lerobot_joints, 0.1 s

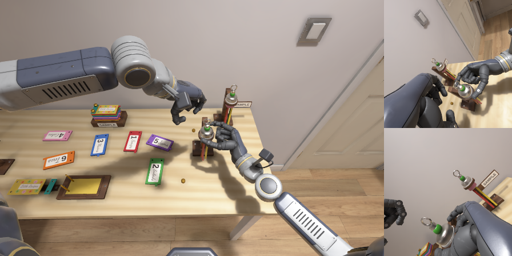R joints 91 35 -123 109 98 5 21, 481 -55 201, 37 93 1, 93 -37 0, 40, tips 16 8 124, 16 84 125, 7 44 71, -10 40 61, -22 40 56. L joints 34 105 -86 103 90 -56 26, 466 8 286, 1 0 -100, -67 74 -1, 17, tips 17 -24 106, 17 -69 108, 6 -43 74, -10 -40 66, -21 -39 60. Torso joints 558. Base. Head 0 49. Camera 111 -1 656, 65 0 -76, 0 -100 0
{"right_j1.pos": 91.1, "right_j2.pos": 34.6, "right_j3.pos": -122.8, "right_j4.pos": 108.7, "right_j5.pos": 98.3, "right_j6.pos": 5.2, "right_j7.pos": 20.5, "right_grip.pos": 42, "right_thumb_x.pos": 15.8, "right_thumb_y.pos": 8.4, "right_thumb_z.pos": 124.3, "right_index_x.pos": 15.8, "right_index_y.pos": 83.7, "right_index_z.pos": 125.3, "right_middle_x.pos": 6.6, "right_middle_y.pos": 43.6, "right_middle_z.pos": 70.7, "right_ring_x.pos": -10.1, "right_ring_y.pos": 40.3, "right_ring_z.pos": 61.5, "right_little_x.pos": -21.6, "right_little_y.pos": 39.5, "right_little_z.pos": 56.5, "left_j1.pos": 34.3, "left_j2.pos": 105.3, "left_j3.pos": -85.9, "left_j4.pos": 102.9, "left_j5.pos": 90.0, "left_j6.pos": -56.1, "left_j7.pos": 25.8, "left_grip.pos": 18, "left_thumb_x.pos": 16.7, "left_thumb_y.pos": -24.4, "left_thumb_z.pos": 106.4, "left_index_x.pos": 17.2, "left_index_y.pos": -69.2, "left_index_z.pos": 108.0, "left_middle_x.pos": 6.5, "left_middle_y.pos": -43.3, "left_middle_z.pos": 74.4, "left_ring_x.pos": -9.9, "left_ring_y.pos": -40.1, "left_ring_z.pos": 66.1, "left_little_x.pos": -21.1, "left_little_y.pos": -38.9, "left_little_z.pos": 59.8, "t1.pos": 557.8, "forward.pos": 0.0, "left.pos": 0.0, "turn_left.pos": 0.0, "pan.pos": 0.0, "tilt.pos": 49.4}

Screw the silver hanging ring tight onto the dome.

{"right_j1.pos": 92.7, "right_j2.pos": 36.1, "right_j3.pos": -123.8, "right_j4.pos": 109.3, "right_j5.pos": 88.1, "right_j6.pos": 5.1, "right_j7.pos": 31.6, "right_grip.pos": 42, "right_thumb_x.pos": 15.2, "right_thumb_y.pos": 8.8, "right_thumb_z.pos": 124.1, "right_index_x.pos": 16.1, "right_index_y.pos": 83.8, "right_index_z.pos": 125.2, "right_middle_x.pos": 6.6, "right_middle_y.pos": 43.7, "right_middle_z.pos": 73.4, "right_ring_x.pos": -10.1, "right_ring_y.pos": 40.3, "right_ring_z.pos": 63.4, "right_little_x.pos": -21.1, "right_little_y.pos": 39.1, "right_little_z.pos": 58.4, "left_j1.pos": 42.0, "left_j2.pos": 101.8, "left_j3.pos": -80.8, "left_j4.pos": 107.2, "left_j5.pos": 90.9, "left_j6.pos": -60.2, "left_j7.pos": 21.7, "left_grip.pos": 17, "left_thumb_x.pos": 16.8, "left_thumb_y.pos": -23.7, "left_thumb_z.pos": 106.3, "left_index_x.pos": 17.3, "left_index_y.pos": -69.2, "left_index_z.pos": 108.0, "left_middle_x.pos": 6.5, "left_middle_y.pos": -42.9, "left_middle_z.pos": 73.8, "left_ring_x.pos": -10.0, "left_ring_y.pos": -40.1, "left_ring_z.pos": 66.2, "left_little_x.pos": -20.8, "left_little_y.pos": -38.9, "left_little_z.pos": 59.8, "t1.pos": 558.1, "forward.pos": 0.1, "left.pos": 0.1, "turn_left.pos": 0.0, "pan.pos": 0.1, "tilt.pos": 49.4}
